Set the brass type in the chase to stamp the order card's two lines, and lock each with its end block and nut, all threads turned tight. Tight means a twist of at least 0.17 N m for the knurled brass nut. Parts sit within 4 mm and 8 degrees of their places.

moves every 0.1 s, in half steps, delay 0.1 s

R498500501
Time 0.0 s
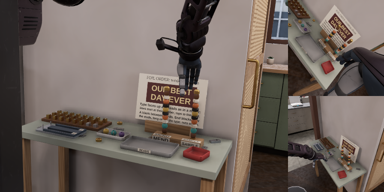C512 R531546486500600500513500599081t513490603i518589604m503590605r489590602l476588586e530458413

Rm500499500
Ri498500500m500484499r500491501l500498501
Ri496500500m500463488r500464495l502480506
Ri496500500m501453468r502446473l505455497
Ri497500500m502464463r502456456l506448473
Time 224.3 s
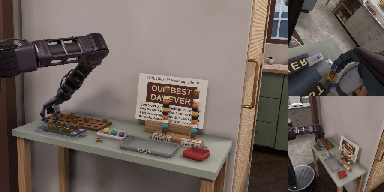C512 R405608597500600500400500502029t512519604i520559605m506560605r492534551l482534547e457524556

R498482499500484500500r500500502l500500501
R498484499501442498500l500500501
R498492499501404498500r500500502l501499502
R496496501498386499500l501500501
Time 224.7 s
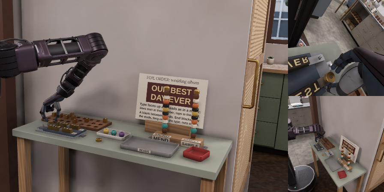C512 R405605597500600501402500479028t512519604i520559605m506559605r492534553l482533549e456524557

R496498501498382499500r500500502
R496500501500380500500
R496500499500382500500e422494561
R498500501501380498500e403460562
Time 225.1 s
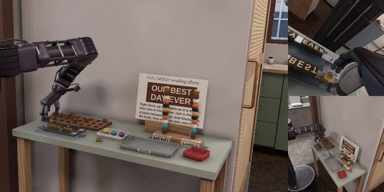C512 R405605597499600500446500416028t512519604i520559605m506559605r492534555l482533550e445528568

R498502501501396498500e404448552
R498512499499438498500
R499520498
R501516498501496498500
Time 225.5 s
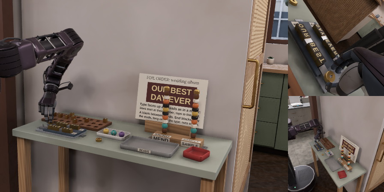C512 R405607598500600499500499400028t512519604i520559605m506559605r492534555l482533550e430522578

hold
hold
hold
R498498499t500509500i500495500m500491500
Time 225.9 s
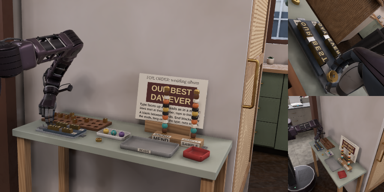C512 R405608598500600500501500400028t512519604i520559605m506559605r492534555l482533550e429523578

R498496499t500511500m500490500
Ri500495500m500495500
Rt500498500i500494500m499501499
Rt501510497i499495499m499493497
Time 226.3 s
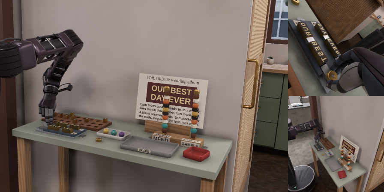C512 R405608598500600500501500400019t512524605i520556606m506555606r492534555l482533550e429523578

R498500499500502500500t503527489i498487495m499484493r500500498l500500498
R498500499500514500500t504534484i497484493m499481492
R498498499500526500500m499483492r500500498
R498498499500534500500m499483492r500500498l501500498
R496498499500534500500t506534482i498483493m500481491r500500498
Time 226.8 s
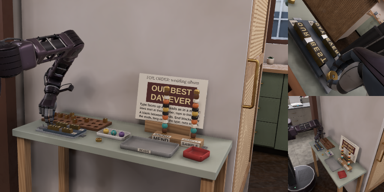C512 R405608598500600500493500400016t511525604i520553605m504554605r492534553l482533548e430523578

R496498499500534500500t508537479i497481492m501479490r500500498l500500498
R499498498500534500500t509539477i496479491m502479489r500500498l500500498
R499498498500536500500t509539476r500500498
R497498497500536500500t509539477r500500498l500500498
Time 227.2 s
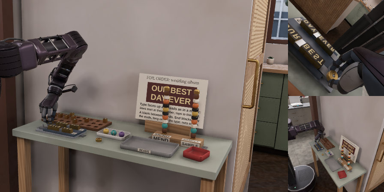C512 R405608598500600500470500405014t510526604i518554605m501552605r492534551l482533546e434524576

R499498498500534500500t509538478m502481490r500500498e527508485
R501498498500534500500t509537479i503479491m501482490r500501498l500501498
R499498498500536500500t509536481i503480492m502483491e533510478
R499498498501536498500t510535482m502484492e536514475
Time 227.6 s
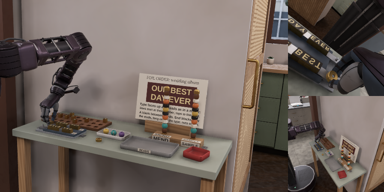C512 R405608597499600499449499414015t508526604i515555605m503552605r492534549l482534544e439525573

R503498497501536498500t509533483i500482493r500501499l500501499
R505498497501532498500t509531485i498485494m496484492
R503498497500520500500t510529487i498486495m496485493
R501498496500508500500t512527489i497487496r499501499
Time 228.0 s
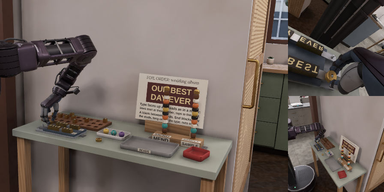C512 R405608598500600500430500429014t507526604i521553605m508553606r492535547l482535543e444527569

Rt513526489i498488496
R501498496t514526489m498486493
Rt514526489m499487494
Rt507513496i499494498m500493497
Rt499500500i500499500m501500500
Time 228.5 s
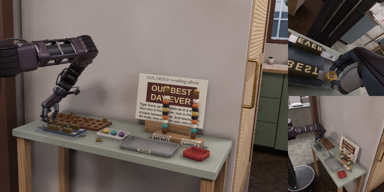C512 R405608598500600500427499431014t507526604i521553605m505552605r491536547l482535542e445527568

Rt499498500i500502500m501503500
Rt500496500i500504500m500505500
Rt503493500i500508500m500507500r500500501l500500501
Rt506493500i499505500m499506500r500498505l501498504
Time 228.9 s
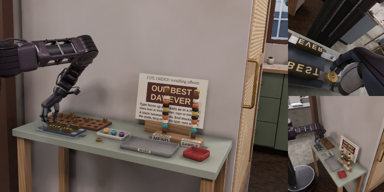C512 R405608597500600499427499431022t505522604i521556605m506557605r491536547l482535542e445527568

Rt506497501i499502500m500503500r500499504l500499503
Rr501498504l501498505
R498494501m500499500r500499504
R496486501t501501500l501499503
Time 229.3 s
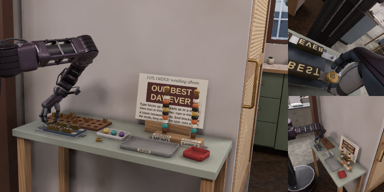C512 R405608597500600500427499431030t512518605i520560605m506561606r492534552l482533547e445527568

R496482501500476500500r500501503
R496486499500432500500r500500502l500500501
R498492501500396500500r500500501l500500501e438492543
R496496501501382498500e415472551
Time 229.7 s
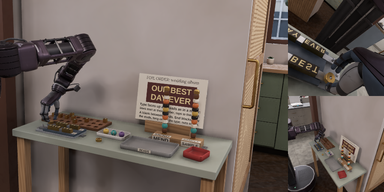C512 R405605597499600500449500414029t512519605i520560605m505560606r492534555l482533549e443526570

R498504501501402498500e420466542
R496516499500446500500
R499520498
R501514498500498500500
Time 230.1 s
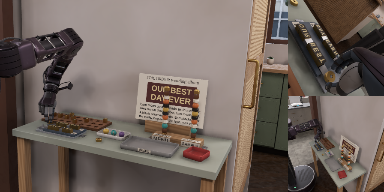C512 R405607598499600500500500400029t512519605i520560605m505560606r492534555l482533550e429522578

hold
hold
hold
Rt500505500i500495500m500494500
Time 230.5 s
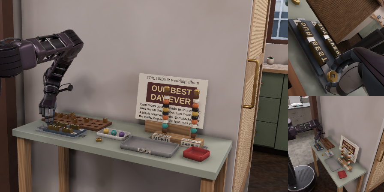C512 R405608598500600500501500400029t512519605i520560605m505560606r492534555l482533550e429523578

hold
Rt500505500i500495500m500494500
Rt500505500i500495500m500499500
Rt501508498i499496499m500495498
Rt503525490i498488496m499486494r500501498l500501498
